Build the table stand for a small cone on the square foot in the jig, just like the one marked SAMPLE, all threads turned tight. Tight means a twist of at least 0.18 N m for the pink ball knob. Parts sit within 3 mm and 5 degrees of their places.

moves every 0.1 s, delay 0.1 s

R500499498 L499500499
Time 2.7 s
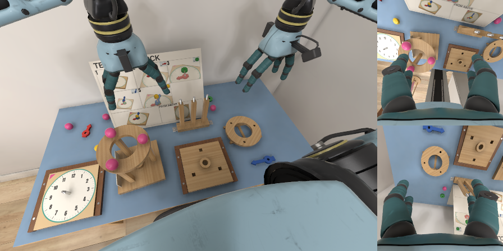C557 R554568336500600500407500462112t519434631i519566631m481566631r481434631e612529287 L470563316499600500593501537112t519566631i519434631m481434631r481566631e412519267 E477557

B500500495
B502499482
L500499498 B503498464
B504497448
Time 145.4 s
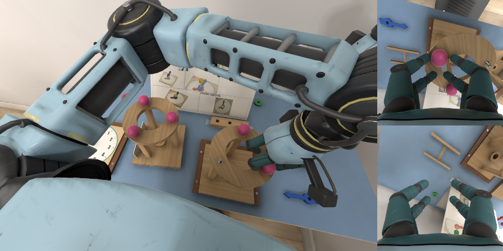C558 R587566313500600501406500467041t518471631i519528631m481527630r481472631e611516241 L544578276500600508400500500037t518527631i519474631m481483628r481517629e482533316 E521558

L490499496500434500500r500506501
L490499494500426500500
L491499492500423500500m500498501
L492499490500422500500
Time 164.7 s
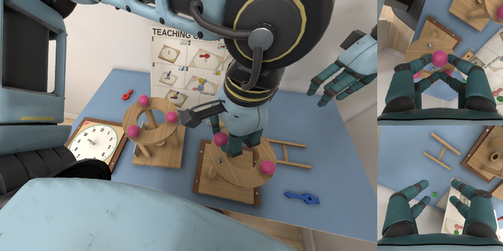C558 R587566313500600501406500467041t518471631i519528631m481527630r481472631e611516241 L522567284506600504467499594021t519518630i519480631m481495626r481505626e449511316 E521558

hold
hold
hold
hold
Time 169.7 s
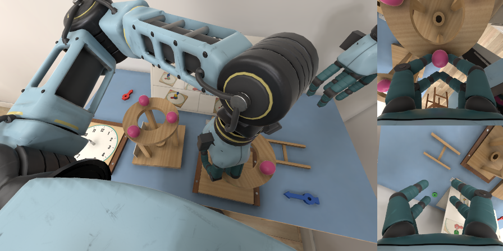C558 R587566313500600501406500467041t518471631i519528631m481527630r481472631e611516240 L514578277492600500503500400021t519518631i519481631m481495626r481505626e460533324 E521558

L503500510500583500500e496490498
L505500509500582500500e497497500
L507500507500582500500e500504501
L509500505500582500500e502512503
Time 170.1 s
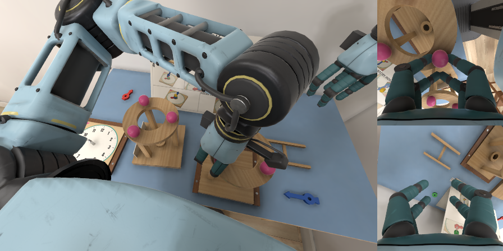C558 R587566313500600501406500467041t518471631i519528631m481527630r481472631e611516240 L515578280495600506425500434021t519518631i519481631m481495626r481505626e459531324 E521558

L510500503501583500500
L510500501501579500500t500480493i501532483m500517490r500483490
L507500499501558500500t500493498i500512496m500506497r500494497
L503500499500534500500t500501500i500499500m500499500r500501500
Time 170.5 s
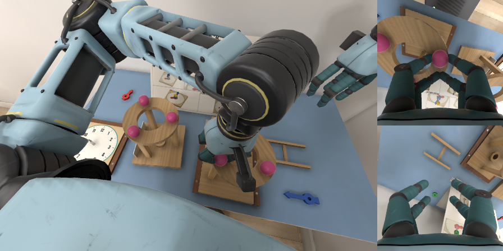C558 R587566313500600501406500467041t518471631i519528631m481527630r481472631e611516240 L518578281500600508400500503021t519519631i519481631m481495626r481505626e460535325 E521558

Lt500503500i500497500m500497500r500503500
L499499500t500505500i500495500m500495500r500505500
L499499500500500500500t500509500i500492500m500486503r500515503
L498498500500493500500t500506500m500485504r500516504
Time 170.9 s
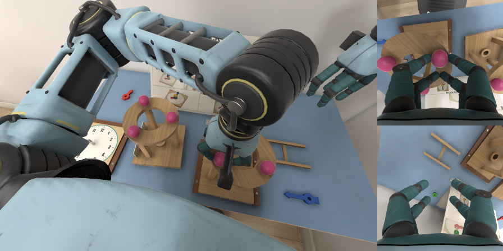C558 R587566313500600501406500467041t518471631i519528631m481527630r481472631e611516240 L520578281502600508405500533030t519523631i519476631m481491627r481509627e461537325 E521558

L495497499500473500500t500503500i500497500m500486504r500515504e496486498
L492497499500450500500m500491502e492473495
L489497498500432500500i500501500m500494501r500505501e490469494
L488498497500423500500r500503500e490472494
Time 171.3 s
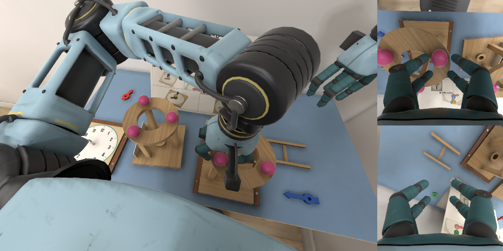C558 R587566313500600501406500467041t518471631i519528631m481527630r481472631e611516240 L518577281500600508400500503039t519528631i519472631m481476631r481524631e459531324 E521558

L489499494500420500500r500502500e493477494
L490499493500418500500e494480494
L492499491500418500500e494480494
L494499489500418500500e494480493
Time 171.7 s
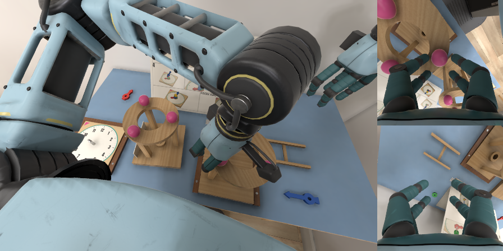C558 R587566313500600501406500467041t518471631i519528631m481527630r481472631e611516241 L515577280495600506424500435039t519527631i519472631m481473631r481527631e458525323 E521558

L496499488500418500500e495484494
L499500487500418500500e496486494
L501500488499418500500e495486494
L503500489499418500500e494482492
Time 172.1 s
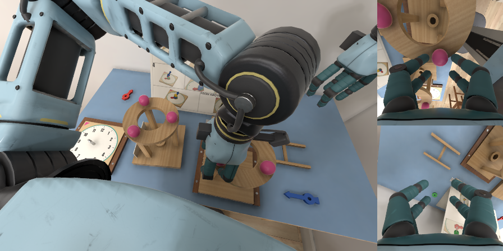C558 R587566313500600501406500467041t518471631i519528631m481527630r481472631e611516241 L514577277492600500500500400039t519527631i519472631m481473631r481527631e456520320 E521558

L506499490500417500500
L507499492500417500500
L509499493500418500500
L510499496500418500500e493475484
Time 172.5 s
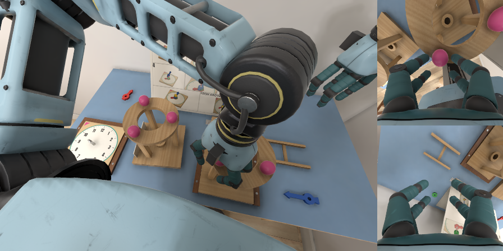C558 R587566313500600501406500467041t518471631i519528631m481527630r481472631e611516241 L516577273495600494583500445039t519527631i519472631m481473631r481527631e454512317 E521558

L511499499500418500500e493473481
L511499501499418500500e493471478
L510499503500418499500
L509499505500418499500
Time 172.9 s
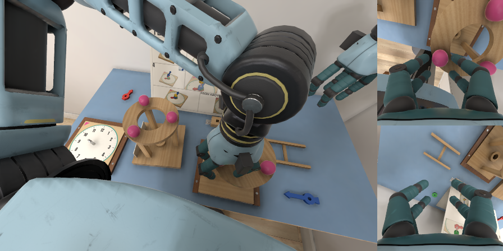C558 R587566313500600501406500467041t518471631i519528631m481527630r481472631e611516241 L519577273501600492598500517039t519527631i519472631m481473631r481527631e453506312 E521558

L507500507500418500500
L505500509500418500500
L503499511500418500500
L501499511500418499500e499470459
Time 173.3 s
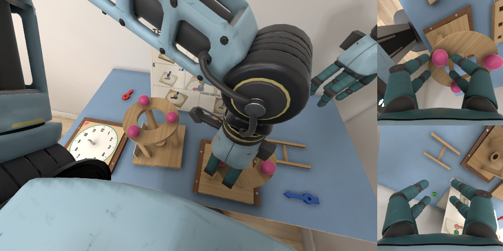C558 R587566313500600501406500467041t518471631i519528631m481527630r481472631e611516241 L522577275506600496550500586039t519527631i519472631m481473631r481527631e452497304 E521558

L498499511500418499500e500475462
L496500510500422499500e501483472
L496501508500442500500e501492485
L497501505500465500500
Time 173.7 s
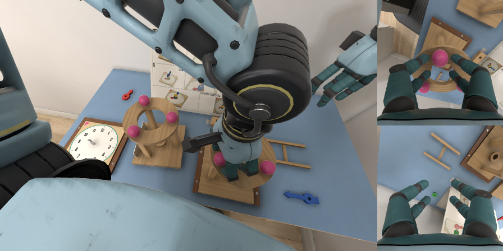C558 R587566313500600501406500467041t518471631i519528631m481527630r481472631e611516241 L522577278508600503467500594039t519527631i519472631m481473631r481527631e451489293 E521558

hold
hold
hold
hold
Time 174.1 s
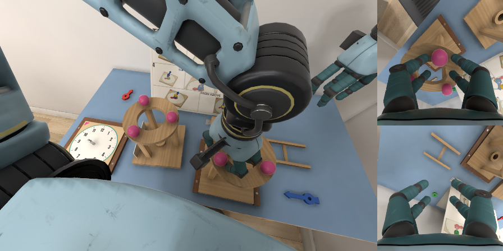C558 R587566313500600501406500467041t518471631i519528631m481527630r481472631e611516241 L522577280506600505440500580039t519527631i519472631m481473631r481527631e451488291 E521558

L499500499500501500500t500494500i500506500m500506500r500494500
Lt500488500i500512500m500512500r500488500
Lt500488500i500512500r500488500
L499500499500501500500t500496500i500504500m500503500r500497500
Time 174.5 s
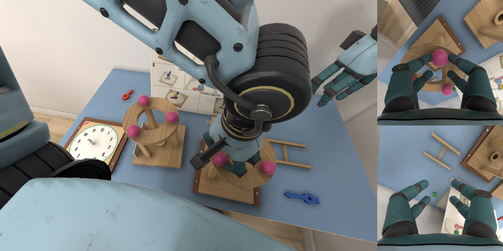C558 R587566313500600501406500467041t518471631i519528631m481527630r481472631e611516241 L522577280506600505440500580025t519520631i519478632m481480631r481520631e451488291 E521558

L499500499500502500500t500491496i500516494m500512495r500488495
L499501498500507500500t500482491i500530485m500524487r500476487
L500501496500528500500t500476487i500539477m500533480r500468480
L501500493500551500500i500537478m500524485r500476485
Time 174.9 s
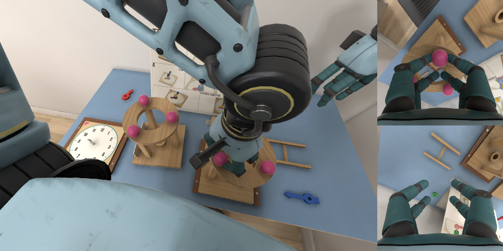C558 R587566313500600501406500467041t518471631i519528631m481527630r481472631e611516241 L522578279507600504447500585022t519518630i519481631m481495626r481505626e451488292 E521558

L501500490501570499500t499474488i500539477m500522486r500478486
L500500488501579499500
L498499488501582499500
L495500488500583500500
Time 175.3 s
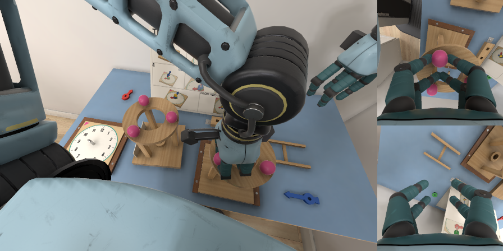C558 R587566313500600501406500467041t518471631i519528631m481527630r481472631e611516241 L522578276508600500510500599021t518518630i519481631m481495626r481505626e451494300 E521558

L493500489500583500500
L491500491500584500500e504531528
L489500493500584499500
L488500495500584499500
